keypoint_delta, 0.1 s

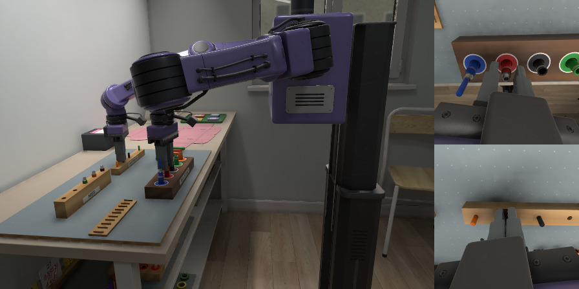R -347 331 1064, 0 100 0, -7 0 100, 6. L -160 299 883, 0 100 0, 34 0 94, 25. Base. Camera 1183, -1 26 96, 100 3 0

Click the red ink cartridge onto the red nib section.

R500501500499500507500499495 L500499499501500505498500497 B500500500
